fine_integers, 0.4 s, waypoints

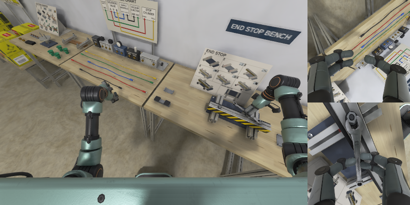R 479 -554 970, -5 7 -100, -57 82 8, 7, tips 0 -14 130, 12 10 131, -12 10 131. L 592 249 1037, 70 2 -72, 61 50 61, 23, tips 0 21 130, 12 -19 131, -12 -19 130. Base. Head 0 54. Camera 126 -2 1572, 58 0 -81, 0 -100 0
47896,-55420,96991,9383,-29725,-1277,723,0,-1406,12985,1151,1045,13063,-1152,1011,13079,59212,24898,103748,12088,21149,5152,2252,0,2050,12956,1151,-1914,13068,-1151,-1911,13029,0,0,0,-11,9478

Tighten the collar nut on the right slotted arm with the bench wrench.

47261,-56133,97094,9461,-29632,-1408,0,0,-448,12376,1151,141,12469,-1151,45,12487,59202,24986,103734,12096,21130,5159,2331,0,2088,12962,1151,-1923,13061,-1151,-1920,13022,-12,25,7,-31,9469
